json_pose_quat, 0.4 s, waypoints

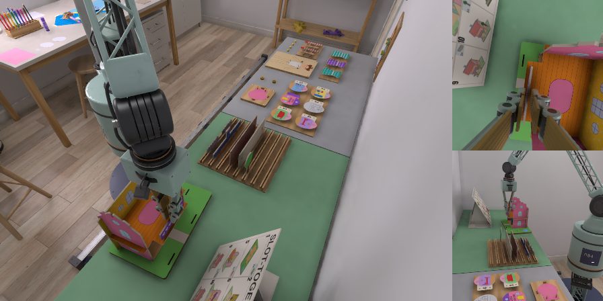R -65 -700 151, 0 0 -100, -58 81 0, 12. Base. Camera -133 -1080 790, 37 57 -73, 85 -52 2
{"arm": {"position": [-0.065, -0.700, 0.151], "rotation": [0.001, 0.305, -0.952, -0.001], "gripper": 0.012}, "base": [0.000, 0.000, 0.000]}

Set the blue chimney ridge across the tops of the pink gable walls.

{"arm": {"position": [0.003, -0.675, 0.187], "rotation": [0.000, 0.305, -0.952, 0.003]}, "base": [0.000, 0.000, -0.001]}
